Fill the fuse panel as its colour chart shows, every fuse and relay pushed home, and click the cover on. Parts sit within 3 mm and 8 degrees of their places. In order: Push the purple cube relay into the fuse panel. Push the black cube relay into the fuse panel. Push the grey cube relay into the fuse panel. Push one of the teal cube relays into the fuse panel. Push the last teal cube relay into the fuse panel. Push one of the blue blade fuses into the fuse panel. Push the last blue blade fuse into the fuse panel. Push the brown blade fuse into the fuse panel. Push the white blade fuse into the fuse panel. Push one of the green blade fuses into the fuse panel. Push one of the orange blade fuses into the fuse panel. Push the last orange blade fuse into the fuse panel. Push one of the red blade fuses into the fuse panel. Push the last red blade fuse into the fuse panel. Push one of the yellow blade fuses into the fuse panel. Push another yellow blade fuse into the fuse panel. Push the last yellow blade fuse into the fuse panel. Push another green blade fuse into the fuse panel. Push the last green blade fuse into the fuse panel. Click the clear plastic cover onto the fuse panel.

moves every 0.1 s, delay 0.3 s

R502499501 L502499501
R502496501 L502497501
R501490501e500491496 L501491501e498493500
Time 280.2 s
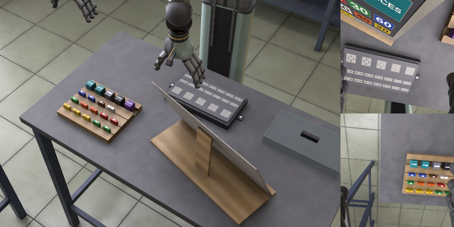C549 R417724564500600501591500459126t500425645i523574647m500574647r477574647e424636638 L505744507500600500409500542126t500576645i523426647m500426647r477426647e576652525

R501482500e500483496 L501482501e498484500
R502476500e501478496 L502476501e498479500
R502473501e502477497 L502473501e498478501
R502474501e502477497 L502474500e498478501
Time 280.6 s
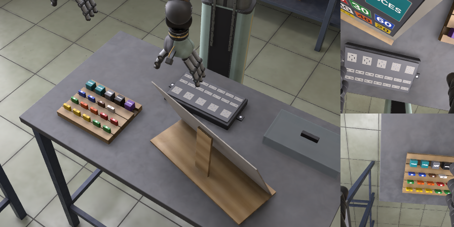C549 R416721564500600501591500459126t500425645i523574647m500574647r477574647e424634638 L505741507500600500409500542126t500576645i523426647m500426647r477426647e576651525

R502478501e501480496 L502479500e498480500
R502479501e500480496 L502480501e498481500
R501480500e500480496 L501480501e498481500
R501483501e499481496 L501483501e497483499
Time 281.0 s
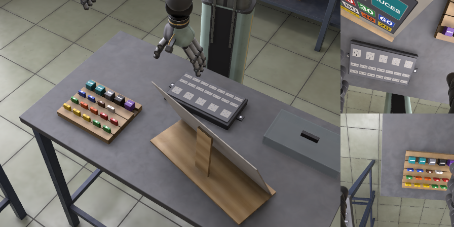C549 R417710565500600501591500459126t500425645i523574647m500574647r477574647e424624638 L505730507500600500409500542126t500576645i523426647m500426647r477426647e576640525

R502490501e498488496 L502491501e497490498
hold
hold
hold
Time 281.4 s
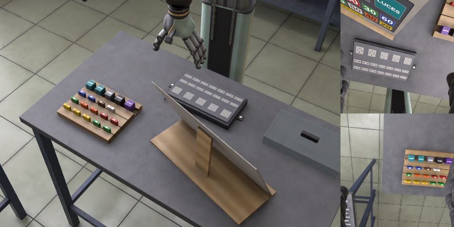C549 R416703565500600501591500459126t500425645i523574647m500574647r477574647e424615638 L505722507500600500409500542126t500576645i523426647m500426647r477426647e576632525

hold
hold
B500502506
B500507520
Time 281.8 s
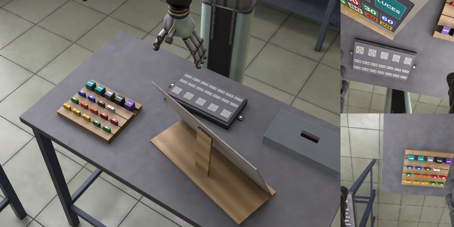C549 R416703564500600501591500459126t500425645i523574647m500574647r477574647e424614638 L505723507500600500409500542126t500576645i523426647m500426647r477426647e576631525

B500514537
R506498498 B499519552
B499522561
B499523564
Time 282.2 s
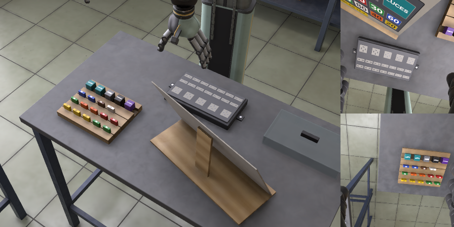C549 R420703559501600501593499462126t500425645i523574647m500574647r477574647e425614634 L511722505501600500408501538126t500576645i523426647m500426647r477426647e580631525

B499523561
B499519551
L496498504 B500513539
B500507522
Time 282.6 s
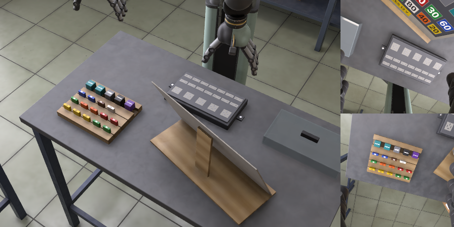C549 R445703535500600501598500478126t500425645i523574647m500574647r477574647e437614609 L543723496500600501403500523126t500576645i523426647m500426647r477426647e609631529

hold
hold
hold
hold
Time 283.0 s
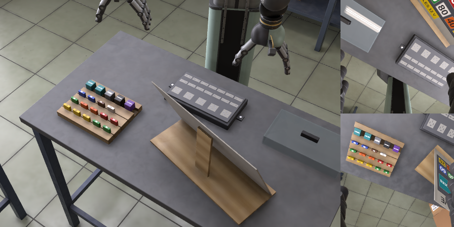C549 R465702521500600501599501490126t500425645i523574647m500574647r477574647e447614593 L567722495500600500401499511126t500576645i523426647m500426647r477426647e627631534

hold
hold
Ri500502499r500502499
Ri500510496r500510496
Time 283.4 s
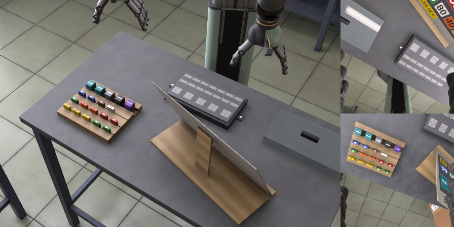C549 R462703521500600501599500490126t500425645i523574647m500574647r477574647e447614593 L564722495500600500401500511126t500576645i523426647m500426647r477426647e627631534

Ri500517491r500517491
Ri500516491r500516491
Ri500516490r500516490
Ri500515489r500515489
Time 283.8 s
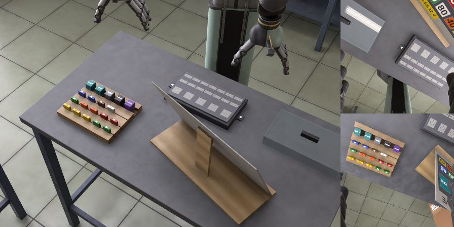C549 R463703521500600501599500490126t500425645i523579645m500574647r477579645e447614593 L565722495500600500401500511126t500576645i523426647m500426647r477426647e627631534

hold
hold
hold
R501498501t500504500m500497500 L505502500500498500500t500496500i500504500m500504500r500504500
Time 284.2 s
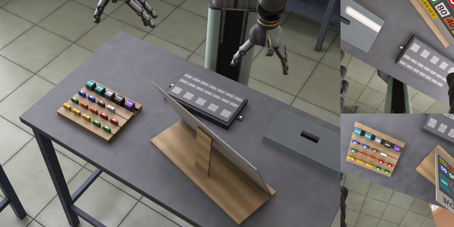C549 R463703521500600501599500490126t500424645i523598633m500574647r477598633e447614593 L565722495500600500401500511126t500576645i523426647m500426647r477426647e627631534

Rt500507500m500493500 L510505499500495500500t500493500i500507500m500507500r500507500
Rt500510500m500490500 L517509498500491500500t500490500i500510500m500510500r500510500
R502498501t500511500m500490500 L523512497500488499500t500489500i500510500m500510500r500510500
Rt500510500m500490500 L528514495500485499500t500490500i500511500m500511500r500511500
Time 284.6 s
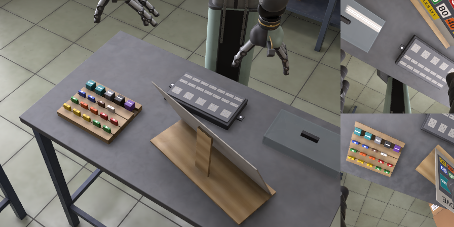C549 R463702521500600501599500490126t500426645i523602629m500572647r477602629e447614593 L566723494500600501400500509126t500574645i523428647m500428647r477428647e628631534

Rt500508500m500489500 L530516495500483499500t500492500i500511500m500511500r500511500
R501499502t500506499m500489499 L532517494500482499500t500494500i500511500m500511500r500511500
Rt500505499m500489499 L532518494500482499500t500494500i500511500m500511500r500511500
Rt500506500m500490500 L531518494500482499500t500494500i500511500m500511500r500511500
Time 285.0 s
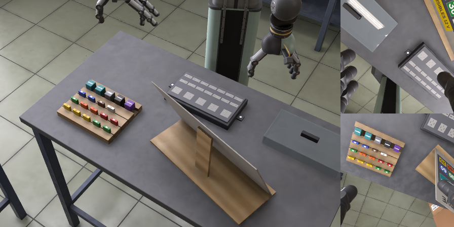C549 R463702521500600501599500490103t500438646i523602629m500559647r477602629e447614593 L576729492501600501401501489103t500562645i523441647m500441647r477441647e634635533

Rt500507500m500489500 L532518495500482498500t500493499i500511500m500511500r500511500
Rt500509500m500489501 L531517495500483498500t500492499i500511500m500511500r500511500
Rt500509500m500488500 L531517494500483499500t500491500i500512500m500512500r500512500
Rt500509500m500488500 L532517494500482499500t500490500i500512500m500512500r500512500
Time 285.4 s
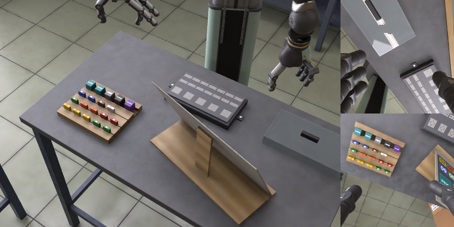C549 R463702521500600501599500490085t500444645i523602629m500547646r477602629e447614594 L589737489502600502407503462084t500556646i523454647m500454647r477454647e643641532

Rt500509500m500488500 L532517494500482499500t500490500i500512500m500512500r500512500
Rt500509500m500495500 L531517495500483499500t500490500i500512500m500512500r500512500
Rt500509500m500495500 L530517495500483499500t500490500i500506500m500506500r500506500
Rt500509500 L528516495501484499500t500489500i500505500m500505500r500505500
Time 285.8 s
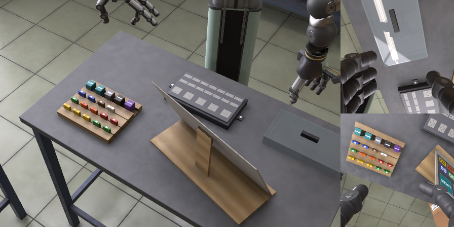C549 R463702521500600501599500490062t500453645i523602629m500533647r477602629e447614594 L603745486504600503421505439061t500546645i523467647m500467647r477467647e650646532

Rt500510500 L524513496501486499500t500488500
Rt500504500 L518509497500490500500t500488500
Rt500508499i500498502m500487497r500498502 L512506498500494500500t500493498i500504499m500504499r500504499
Rt500502500i500501500m500499500r500501500 L506503500500497500500t500499500i500500499m500500499r500500499
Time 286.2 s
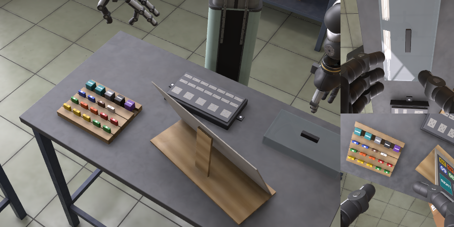C549 R463702521500600501599500490047t500463645i523602629m500527647r477602629e447614594 L615752483504600505439507421042t500535645i523476647m500476647r477476647e656652533

Rt500505499m500502500 Lt500498500
Rt500503500m500506501 Lt500495499i500501500m500501500r500501500
Lt500485496i500506499m500506499r500506499
Lt500498500i500499501m500499501r500499501
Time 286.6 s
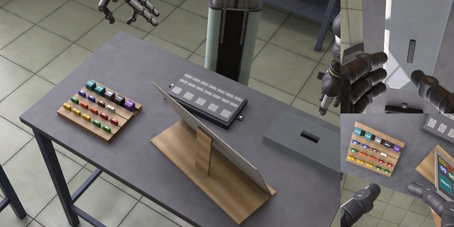C549 R463702521500600501599500490035t500469645i523603629m500521646r477603629e447614594 L620755482503600506446507416031t500528645i523478646m500478646r477478646e659655533

hold
R501499502 L501498502
R501498503 L501498503
hold
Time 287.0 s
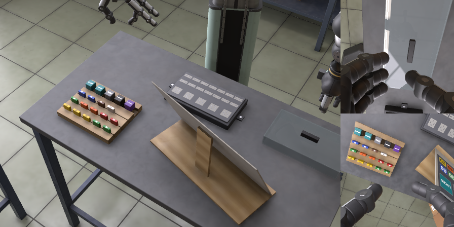C549 R463702521500600501599500490037t500471645i523601630m500526646r477601630e447614594 L620755482503600506445507416023t500520643i523480646m500480646r477480646e659655533

hold
hold
hold
hold
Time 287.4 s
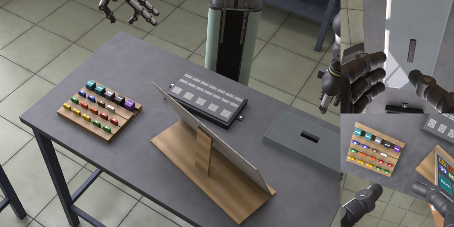C549 R463702522500600501599500490037t500471645i523601631m500526646r477601631e447614594 L620754482503600506445507417029t500524645i523477647m500477647r477477647e659654534

R499499502500501500500
R497497503499503499500
R494496505499505499500
R491495507499506498500
R488495509498508498500e494502511
R486494510498510497500e492502514 Le495497498
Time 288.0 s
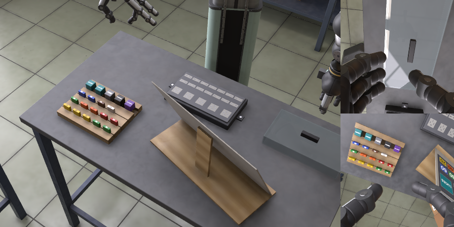C549 R463702522501600501599499487037t500471645i523601631m500526646r477601631e446615595 L620755482503600506445507417029t500524645i523477647m500477647r477477647e659654534

R486494512498512496500e490504516
R485495514498513495500e489507518
R484496515498514494500e487510521
R485496515498515493500e486512522
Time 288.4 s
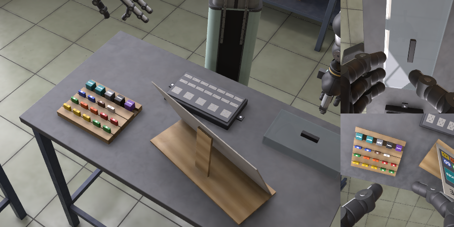C549 R458700524503600498597497478037t500471645i523601631m500526646r477601631e443616601 L620755482503600506445507417029t500524645i523477647m500477647r477477647e659654534

R487498516498516492500e486514523
R489500517498517490500e485518524
R492502516498517489500e485522523
R495505515499516488500e485525521
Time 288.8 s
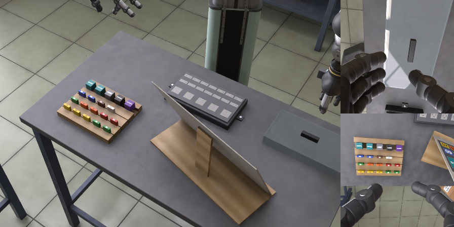C549 R451698530512599493589486456037t500471645i523601631m500526646r477601631e436620611 L620754482503600506445507417029t500524645i523477647m500477647r477477647e659653534

R498508514500516487500e486528518
R502510512501516485500e486532516
R506512509502515485500e487535513
R509515506503515485500e489535509
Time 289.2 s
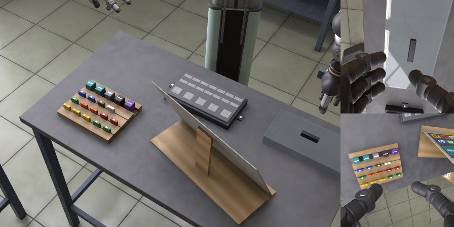C549 R447699536526596485571471436037t500471645i523601631m500526646r477601631e429630623 L620754482503600506445507417029t500524645i523477647m500477647r477477647e659653533

R511518503504514486500e491534505
R512522501505514487500e493534501
R513527499507515488500e494535498
R512531497509515491500e496532492
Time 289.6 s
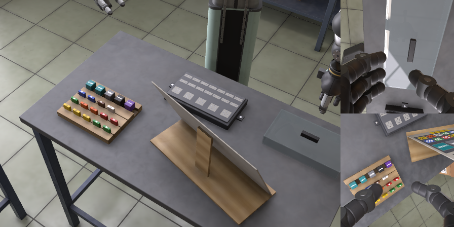C549 R449705540543588480546460421037t500471645i523601631m500526646r477601631e423647630 L620755482504600506445507417029t500524645i523477647m500477647r477477647e658654533

R512535496511515493500e496529489
R513538495512515495500
R515537493511514497500e498530484
R517536493511513498500e500525481 Le498500500
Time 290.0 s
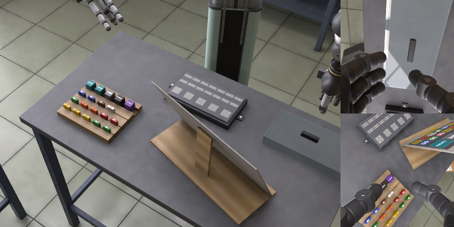C549 R454716538553582478520463409037t500471645i523601631m500526646r477601631e420661629 L619754482504600506445507417029t500524645i523477647m500477647r477477647e658653533

R519534492511511499500e501521478
R521533492512511500500e502519474
R521530492511510501500e503516474
R521529492511509503500e505513474
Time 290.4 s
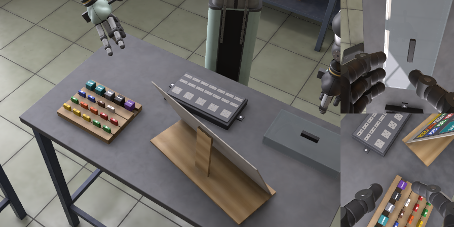C549 R459731535554582481500477403037t500471645i523601631m500526646r477601631e420672623 L620754482504600506445507416029t500524645i523477647m500477647r477477647e658653533

R519526493510509505500e505509473
R517523493509509506500e505504471
R515521494508508507500e506502472
R513518494507507508500e507500473
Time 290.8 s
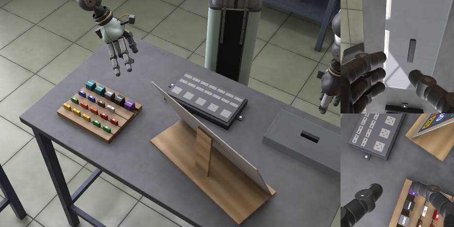C549 R469747531550586488483497402037t500471645i523601631m500526646r477601631e421678613 L620754482504600506445507417029t500524645i523477647m500477647r477477647e658653533

R510517495506507509500e507497473
R506514495505507509500e507494475
R503512495504507509500e507493477
R500510495503507510500e508493476
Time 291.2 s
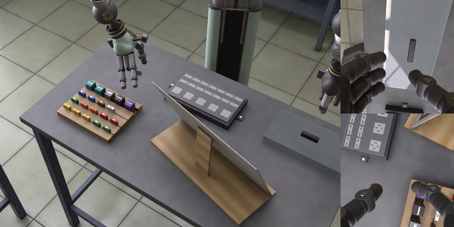C549 R475757528540592494471507405037t500471645i523601631m500526646r477601631e424679601 L620754482504600506445507417029t500524645i523477647m500477647r477477647e658653534

R497508496503506510500e508491479
R495505496502506510500e508490479
R494504496501506510500e507490484
R493503496500505509500e507487485
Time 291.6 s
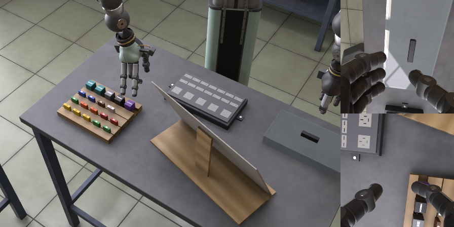C549 R476763525526597497460508409037t500471645i523601631m500526646r477601631e426676592 L620755482504600506445507417029t500524645i523477647m500477647r477477647e659653534

R491501496500505509500e507488485
R492499497500504508500e507491487
R492501499500504507500e504493490
R493499498499503505500e505492492
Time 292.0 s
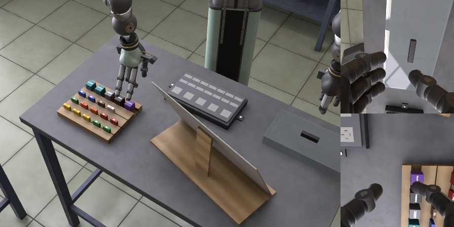C549 R472766523512599498451504413037t500471645i523601631m500526646r477601631e429671586 L620755482504600506445507417029t500524645i523477647m500477647r477477647e659654534

R493498498499502504500e503493494
R495499499499502504500e503496494
R497499500e504496494
Re503500496
